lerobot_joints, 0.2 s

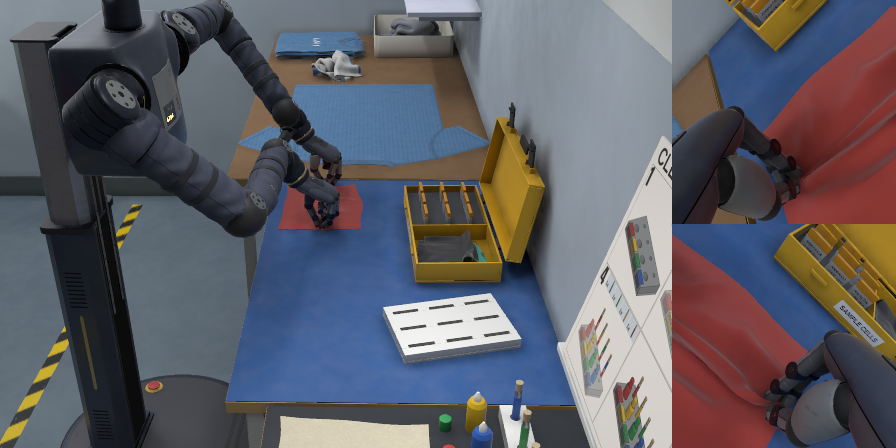R joints 42 -12 -88 78 5 -83 79, 404 207 15, 1 0 -100, 98 20 1, 0, tips 16 34 124, 25 45 124, 6 46 124, -10 41 57, -21 41 52. L joints 46 86 -94 112 12 -23 76, 393 411 15, 0 0 -100, -100 8 0, 0, tips 14 -36 124, 23 -47 125, 7 -48 124, -9 -41 57, -22 -42 51. Torso joints 734. Base. Camera 583 -1496 946, -8 87 -48, 100 8 -1
{"right_j1.pos": 42.1, "right_j2.pos": -11.7, "right_j3.pos": -88.4, "right_j4.pos": 78.2, "right_j5.pos": 5.2, "right_j6.pos": -83.0, "right_j7.pos": 79.3, "right_grip.pos": 0, "right_thumb_x.pos": 15.9, "right_thumb_y.pos": 33.7, "right_thumb_z.pos": 124.0, "right_index_x.pos": 24.5, "right_index_y.pos": 45.4, "right_index_z.pos": 124.0, "right_middle_x.pos": 6.2, "right_middle_y.pos": 46.3, "right_middle_z.pos": 124.5, "right_ring_x.pos": -9.6, "right_ring_y.pos": 41.0, "right_ring_z.pos": 57.1, "right_little_x.pos": -21.4, "right_little_y.pos": 40.8, "right_little_z.pos": 51.6, "left_j1.pos": 45.7, "left_j2.pos": 86.0, "left_j3.pos": -94.0, "left_j4.pos": 111.8, "left_j5.pos": 12.0, "left_j6.pos": -23.3, "left_j7.pos": 75.9, "left_grip.pos": 0, "left_thumb_x.pos": 14.4, "left_thumb_y.pos": -36.5, "left_thumb_z.pos": 123.8, "left_index_x.pos": 23.0, "left_index_y.pos": -47.0, "left_index_z.pos": 124.6, "left_middle_x.pos": 6.8, "left_middle_y.pos": -47.7, "left_middle_z.pos": 124.3, "left_ring_x.pos": -9.5, "left_ring_y.pos": -40.9, "left_ring_z.pos": 57.2, "left_little_x.pos": -21.6, "left_little_y.pos": -41.5, "left_little_z.pos": 51.3, "t1.pos": 734.5, "forward.pos": 0.0, "left.pos": 0.0, "turn_left.pos": 0.0}

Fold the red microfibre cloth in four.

{"right_j1.pos": 41.9, "right_j2.pos": -11.7, "right_j3.pos": -88.6, "right_j4.pos": 77.6, "right_j5.pos": 5.1, "right_j6.pos": -82.6, "right_j7.pos": 79.4, "right_grip.pos": 0, "right_thumb_x.pos": 18.9, "right_thumb_y.pos": 64.8, "right_thumb_z.pos": 110.1, "right_index_x.pos": 18.6, "right_index_y.pos": 33.0, "right_index_z.pos": 117.9, "right_middle_x.pos": 4.3, "right_middle_y.pos": 32.6, "right_middle_z.pos": 116.1, "right_ring_x.pos": -10.2, "right_ring_y.pos": 43.4, "right_ring_z.pos": 55.7, "right_little_x.pos": -21.1, "right_little_y.pos": 41.2, "right_little_z.pos": 51.1, "left_j1.pos": 45.6, "left_j2.pos": 85.7, "left_j3.pos": -94.2, "left_j4.pos": 111.3, "left_j5.pos": 12.2, "left_j6.pos": -23.0, "left_j7.pos": 75.8, "left_grip.pos": 0, "left_thumb_x.pos": 18.4, "left_thumb_y.pos": -67.5, "left_thumb_z.pos": 109.7, "left_index_x.pos": 18.5, "left_index_y.pos": -32.4, "left_index_z.pos": 117.9, "left_middle_x.pos": 4.2, "left_middle_y.pos": -34.9, "left_middle_z.pos": 117.0, "left_ring_x.pos": -10.1, "left_ring_y.pos": -42.4, "left_ring_z.pos": 55.8, "left_little_x.pos": -21.4, "left_little_y.pos": -41.6, "left_little_z.pos": 51.1, "t1.pos": 733.9, "forward.pos": 0.0, "left.pos": 0.0, "turn_left.pos": 0.0}
